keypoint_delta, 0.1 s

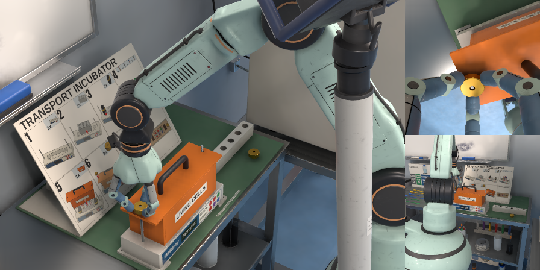R -129 941 1009, 0 100 0, 99 0 14, 24, tips 0 -20 145, 18 9 145, -18 10 146. Base. Camera 1884, 0 60 80, 100 0 0

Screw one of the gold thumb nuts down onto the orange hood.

R500500500496500498504500502t500499500i502501500m498501500 B500500500
